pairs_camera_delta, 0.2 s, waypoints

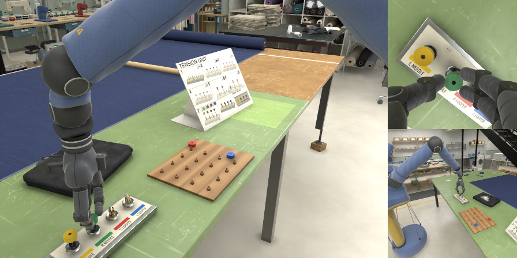R -238 198 723, 0 90 43, -12 -42 90, 20, tips 0 -22 177, 15 20 178, -15 22 178. Base. Camera 1422, 0 -90 -43

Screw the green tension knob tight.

position x=-2 y=+1 z=+1 rotation rx=+0.4 ry=+20.3 rz=+9.6 grip=-18 thumb thumb_x=+0 thumb_y=+9 thumb_z=-4 index index_x=+0 index_y=-6 index_z=-3 middle middle_x=+0 middle_y=-6 middle_z=-2 | base forward=+0 left=+0 turn_left=+0.0
